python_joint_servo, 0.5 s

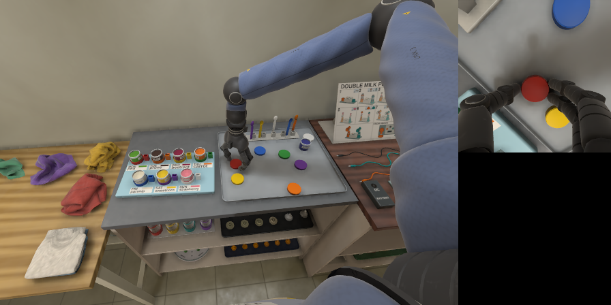R joints 104 35 -127 108 -60 2 -58, 714 -215 26, -1 -1 -100, -79 -62 2, 53, tips 0 -39 177, 15 36 178, -15 36 178. Torso joints 765. Base. Head -15 46. Camera 135 -27 721, 67 -18 -72, -26 -97 0
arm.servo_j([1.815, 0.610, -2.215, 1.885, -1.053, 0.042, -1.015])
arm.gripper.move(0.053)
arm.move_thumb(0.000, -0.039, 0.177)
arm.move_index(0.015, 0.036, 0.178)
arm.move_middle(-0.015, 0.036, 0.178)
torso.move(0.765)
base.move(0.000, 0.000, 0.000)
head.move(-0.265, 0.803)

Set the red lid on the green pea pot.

arm.servo_j([1.813, 0.611, -2.215, 1.884, -1.053, 0.043, -1.017])
arm.gripper.move(0.034)
arm.move_thumb(0.000, -0.033, 0.176)
arm.move_index(0.015, 0.031, 0.177)
arm.move_middle(-0.015, 0.031, 0.178)
